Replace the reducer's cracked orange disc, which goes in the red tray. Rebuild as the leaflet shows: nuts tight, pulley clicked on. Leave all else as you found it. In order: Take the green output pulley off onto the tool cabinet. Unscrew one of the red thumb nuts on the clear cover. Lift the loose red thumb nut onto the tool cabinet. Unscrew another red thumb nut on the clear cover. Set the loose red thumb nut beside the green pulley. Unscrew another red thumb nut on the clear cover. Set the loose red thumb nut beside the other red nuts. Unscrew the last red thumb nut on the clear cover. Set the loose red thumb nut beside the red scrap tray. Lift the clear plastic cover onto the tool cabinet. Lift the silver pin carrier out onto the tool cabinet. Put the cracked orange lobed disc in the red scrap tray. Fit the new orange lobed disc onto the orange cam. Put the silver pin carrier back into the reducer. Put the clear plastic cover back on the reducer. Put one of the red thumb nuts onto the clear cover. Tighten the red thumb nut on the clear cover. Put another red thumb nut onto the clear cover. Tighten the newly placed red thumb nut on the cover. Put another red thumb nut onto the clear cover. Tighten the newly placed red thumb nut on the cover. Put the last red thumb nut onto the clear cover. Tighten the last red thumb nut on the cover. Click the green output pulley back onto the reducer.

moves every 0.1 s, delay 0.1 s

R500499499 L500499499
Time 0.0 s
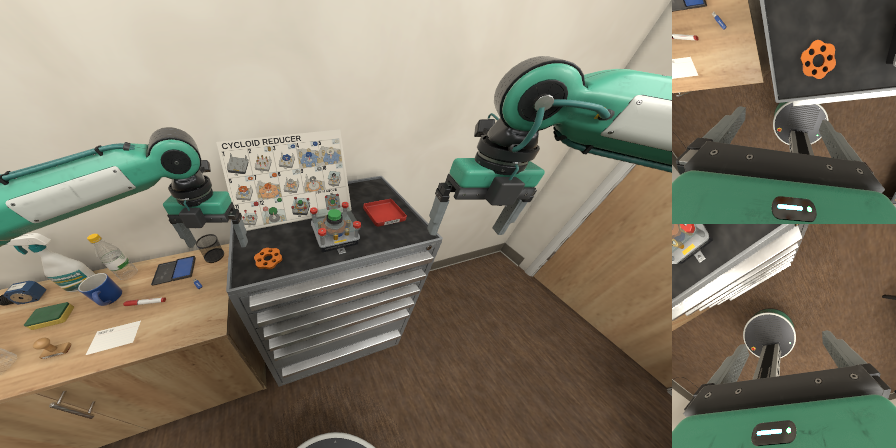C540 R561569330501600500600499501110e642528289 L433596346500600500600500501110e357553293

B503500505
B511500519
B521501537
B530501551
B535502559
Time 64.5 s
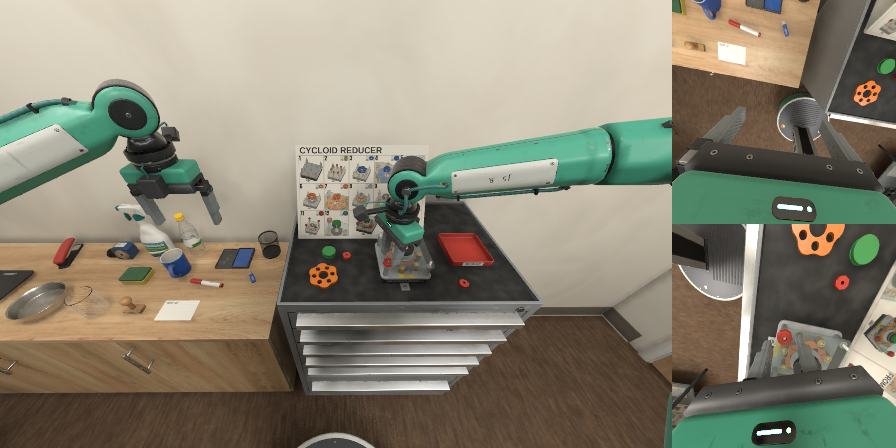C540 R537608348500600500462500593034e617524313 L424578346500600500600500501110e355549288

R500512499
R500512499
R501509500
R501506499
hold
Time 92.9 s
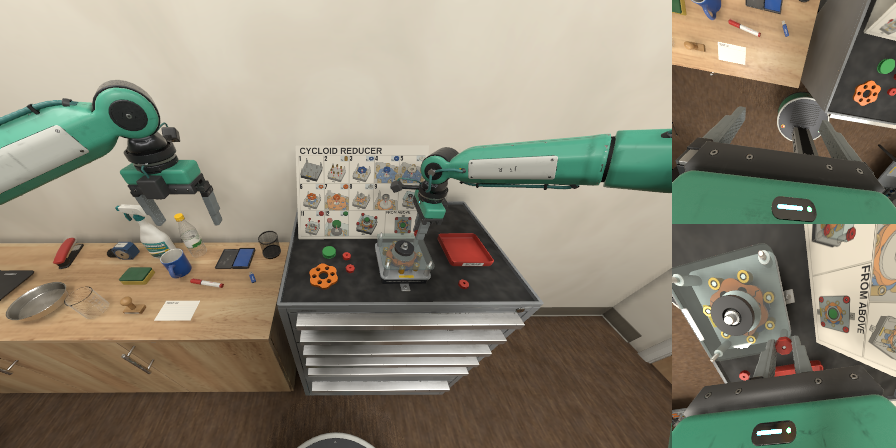C540 R564614375500600500481501598023e623529311 L424579345500600500600500501110e355549288

R501499499501441500500
R501499500501441501500e502510502
R500499500501441501500
R500499500502441501500
R500499500502440501500e502508501
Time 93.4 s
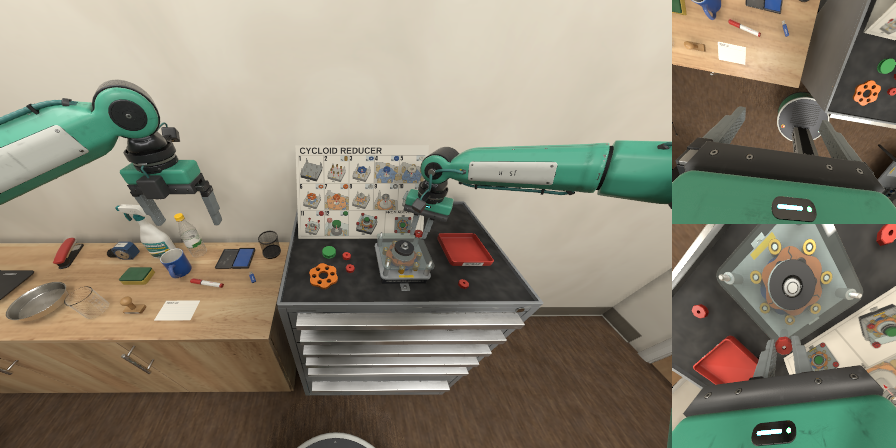C540 R564614375500600499403501526023e626535311 L424578346500600500600500501110e355549288

R500499500501440501500
R500499500501441501500
R500499500501441501500e502507501
R500499500501441501500
R499499500501441501500
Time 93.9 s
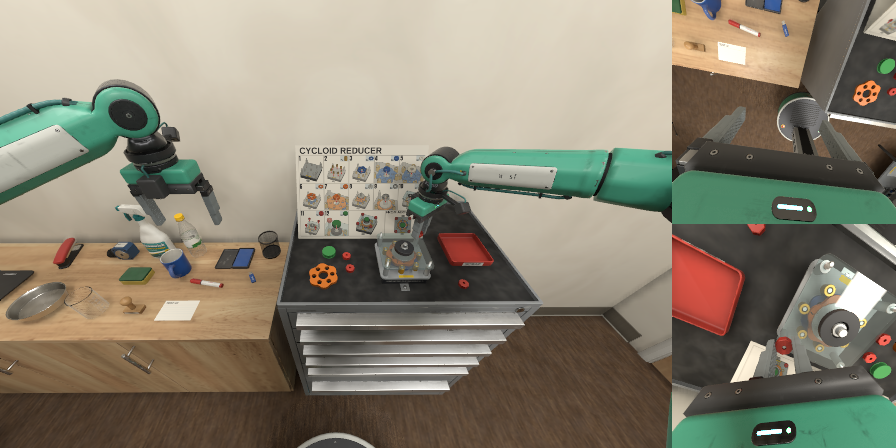C540 R564614375501600499435500424023e627538312 L424579346500600500600500501110e355549288

R499499500501441501500e501507501
R499499500501441501500
R499499499501441501500
R499499499501440501500e501507501
R499499499501440501500
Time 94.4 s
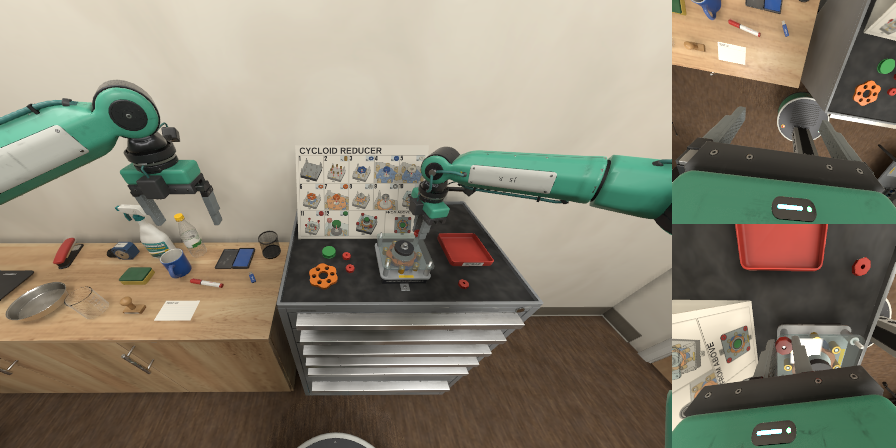C540 R564614375501600500541499409023e628542311 L424578345500600500600500501110e355549288

R499499499501441501500e500505501
R499499499501441501500
R499499499501441501500
R499499499501441501500e500504501
R500499499501444501500
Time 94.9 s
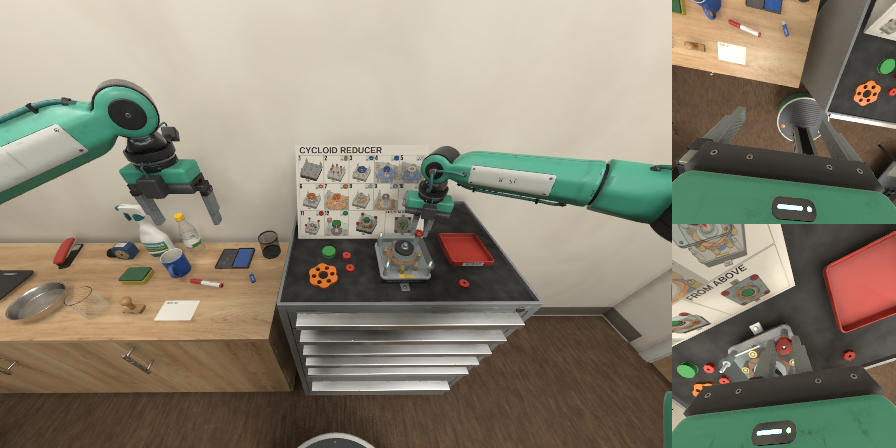C540 R564614376501600500600499497023e628544311 L424578345500600500600500501110e355549288

R500499499501459501500
R500499499501477501513
R500499499500490501500
R500499498500497500500
hold
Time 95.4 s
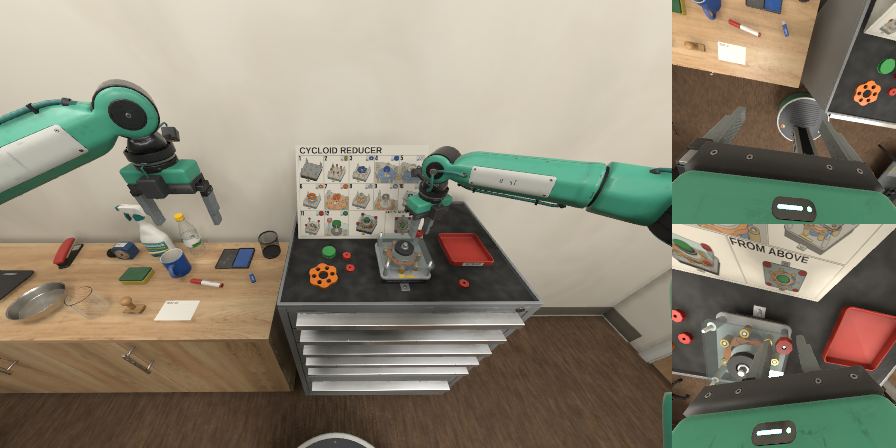C540 R563613376500600500592500539036e629545311 L424578345500600500600500501110e355549288

R500499499500504500500
R501499499500525500500
R501500499500547500500e498496501
R501500499500557500500
R500499499499559501500
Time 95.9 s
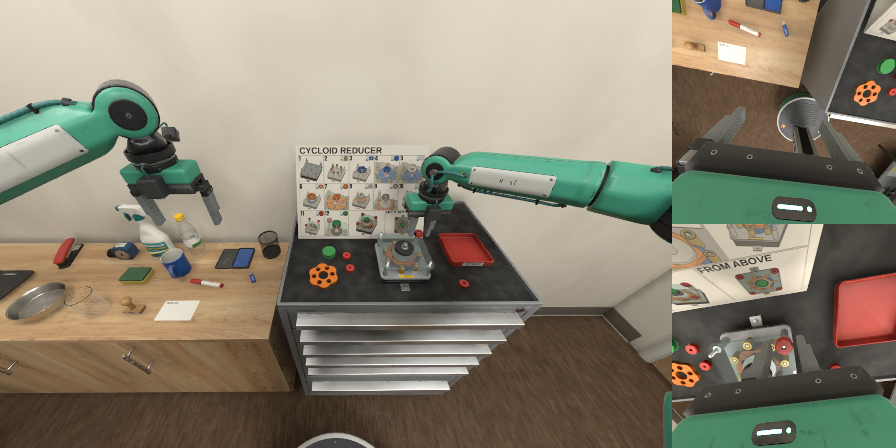C540 R564614376500600500598500481036e629544311 L424578345500600500600500501110e355549288

R500499499499559501500e497494501
R500499499500559500500
R500498498500560500500
R500499498499560500500
R500499499499559500500e496495502
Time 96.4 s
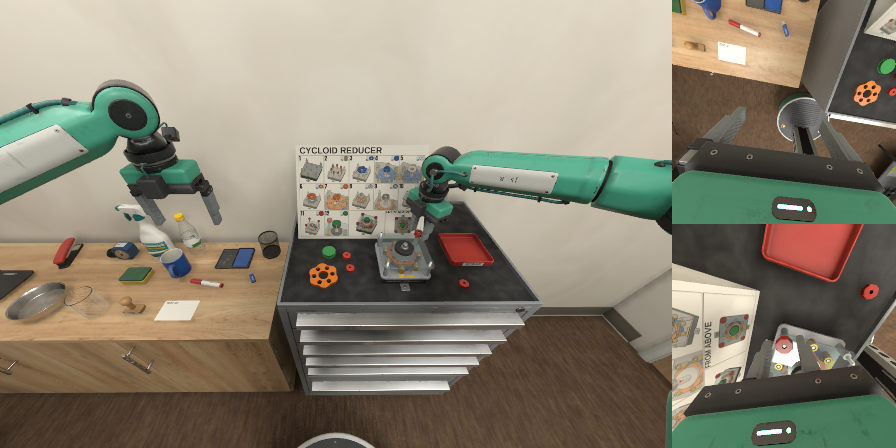C540 R564613375500600500524500403036e628542311 L424578345500600500600500501110e355549288

R500499499500559500500
R500499499500559500500
R501499499500559500500e496494502
R501499499500559500500
R500499499500559501500e495493502
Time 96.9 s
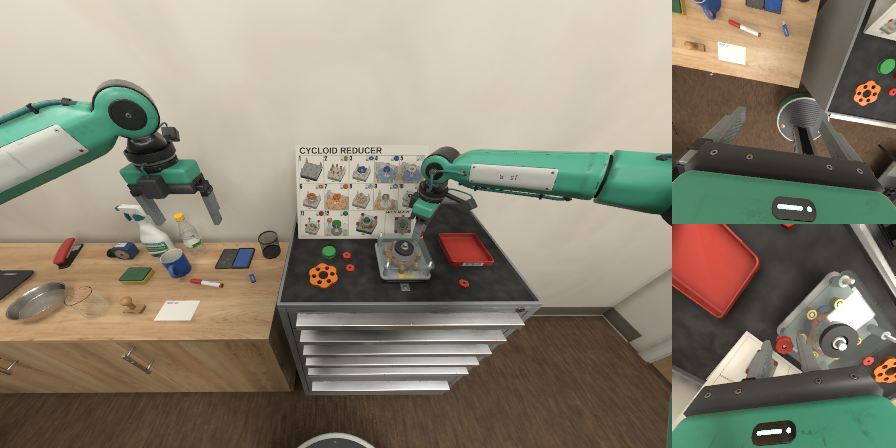C540 R564614376500600500423500436036e627538311 L424578345500600500600500501110e355549288

R500500499499559501500
R500499499499559500500
R501499498499559500500e495492502
R500499499500559500500
R500499499500559500500
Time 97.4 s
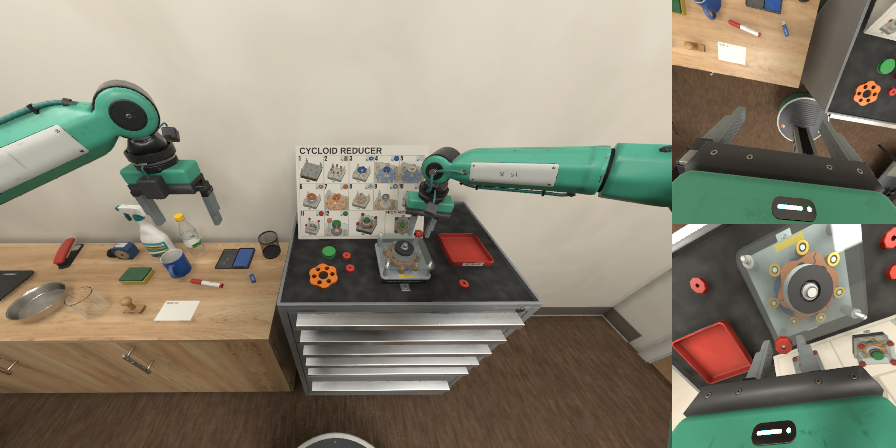C540 R564614376500600500409500541036e625534311 L424579345500600500600500501110e355549288

R500499498499559500500e493492502
R501499499499559500500
R501499499499559500500
R500499499500559500500
R500499499500556500500e492490502
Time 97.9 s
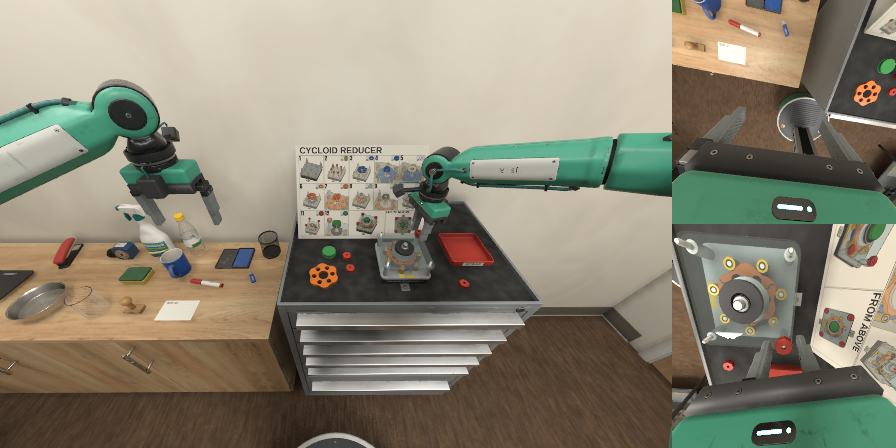C540 R564614376500600500498500600036e623529311 L424578345500600500600500501110e355549288

R500499499499540500500
R500499499499522500476
R501500498500509500500
R501499499
hold
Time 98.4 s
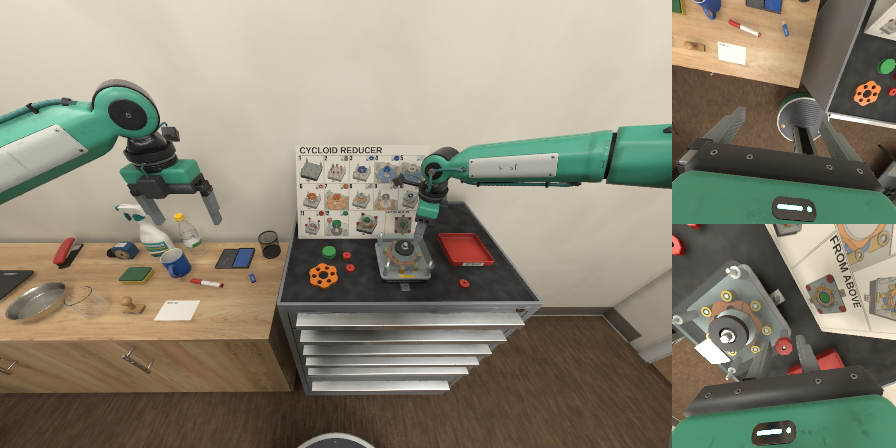C540 R564614375500600500538500593036e622526311 L424578345500600500600500501110e355549288

R500499499500500500500
R500499499
hold
hold
R500499499501475500500
R500499499501450500500
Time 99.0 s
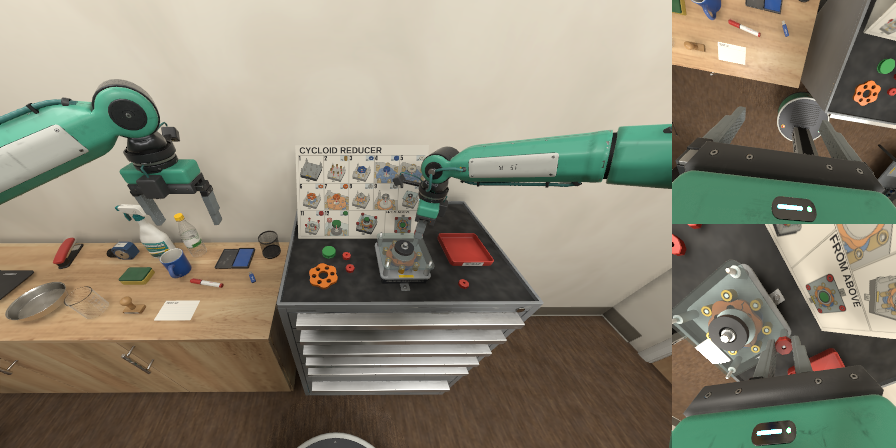C540 R564614375500600500524500597023e622527311 L424578345500600500600500501110e355549288

R500499499501442500500e503510502
R500499499501441500500
R500499499501441500500
R500499499502441500500e503508501
R500499500502441501500
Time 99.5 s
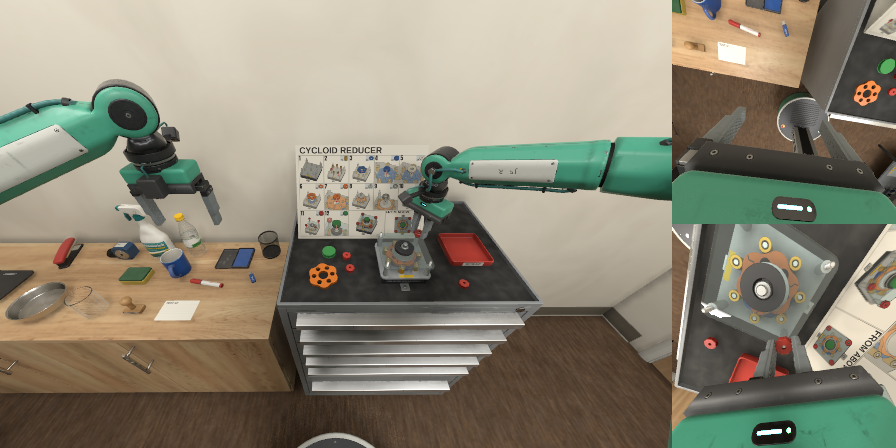C540 R564614375500600499423501564023e625532311 L424578345500600500600500501110e355549288

R500499500501441501500
R500499500501441501500
R500499500501441501500e502508501
R500499500501440501500
R500499500501441501500
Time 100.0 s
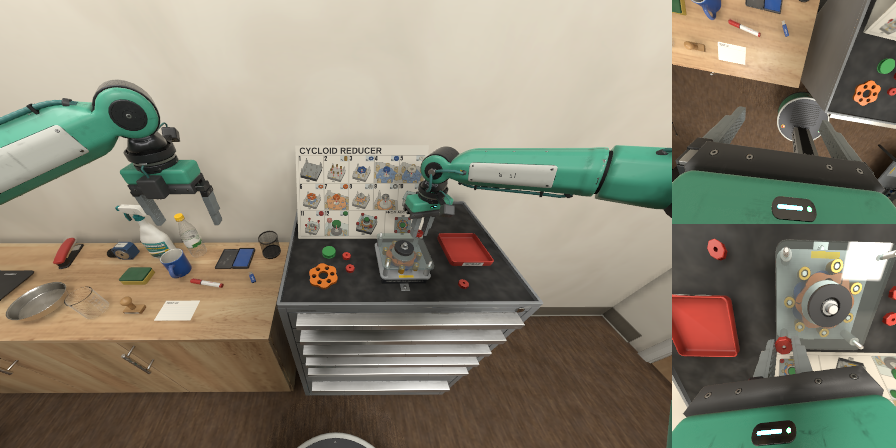C540 R564614375501600499405501469023e626536311 L424578346500600500600500501110e355549288

R500499500501441501500e501506501
R500499500501441501500
R500499499501441501500
R500499499501441501500
R500499499501441501500e500507502
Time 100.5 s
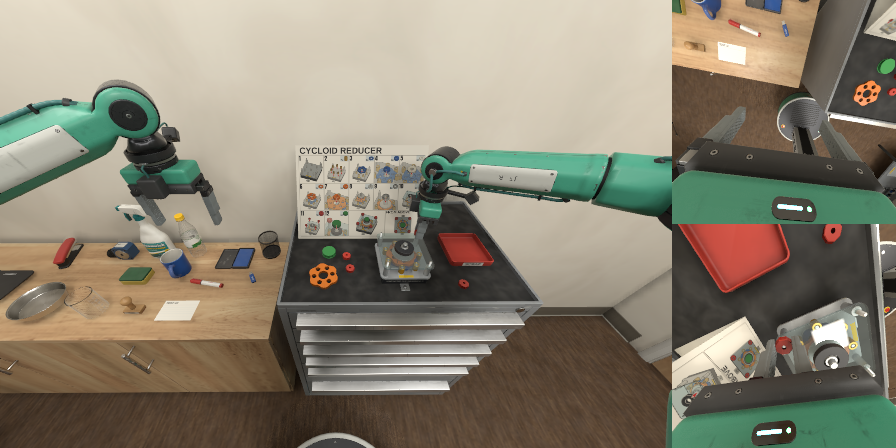C540 R564614375501600500487500401023e627540311 L424578346500600500600500501110e355549288

R500499499501440501500
R500499499501440501500e500504501
R500499499501441500500
R500499499501441500500
R500499499501441501500
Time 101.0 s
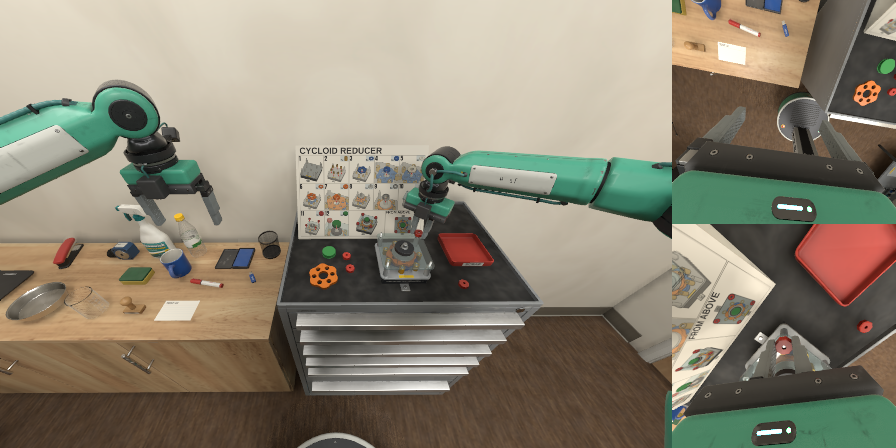C540 R564614375500600499589499455023e628544311 L424578345500600500600500501110e355549288

R500499499501441501500e500504501
R500499499501444501500
R500499499501460501500
R500499499501478501513
R500499499501491501500
